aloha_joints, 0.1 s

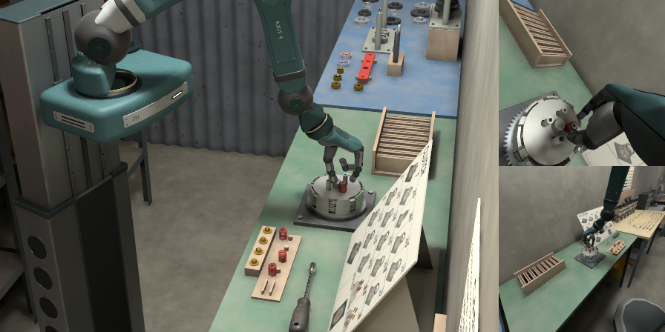R joints -35 49 119 -25 -4, 466 301 102, 2 -3 -100, 78 62 0, 13, tips 15 26 125, 15 67 125, 7 42 72. Torso joints 823. Base. Camera 1182 -1097 1041, -50 71 -50, 83 56 -2
[-0.613, 0.858, 2.071, -0.433, -0.071, 0.14, 0.015, 0.026, 0.125, 0.015, 0.067, 0.125, 0.007, 0.042, 0.072, 0.823, 0.000, 0.000, 0.000]

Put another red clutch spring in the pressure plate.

[-0.604, 0.796, 2.125, -0.436, -0.116, 0.14, 0.015, 0.026, 0.125, 0.015, 0.067, 0.125, 0.006, 0.043, 0.073, 0.822, 0.000, 0.000, 0.000]
